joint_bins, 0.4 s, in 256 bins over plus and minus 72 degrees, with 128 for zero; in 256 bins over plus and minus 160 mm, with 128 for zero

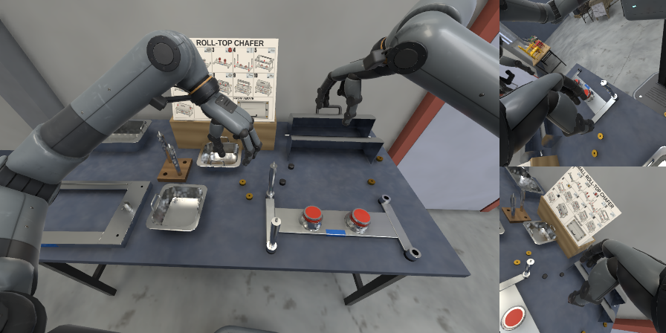R joints 65 68 -38 114 80 -78 29, 588 -148 354, 0 1 -100, 87 50 1, 69, tips 17 4 124, 27 89 125, 6 89 125, -13 40 66. L joints 54 58 -26 118 110 -89 -31, 463 84 296, 0 1 -100, 18 98 1, 44, tips 17 -17 123, 26 -77 124, 6 -77 124, -13 -40 66. Torso joints 626. Base. Camera 130 8 602, 70 8 -71, 12 -99 0

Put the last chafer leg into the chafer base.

128 129 129 129 128 128 128 181 128 128 128 128 128 128 128 128 128 128 128 128 128 128 128 129 128 128 129 116 128 128 128 128 128 128 128 128 128 128 128 128 128 190 135 151
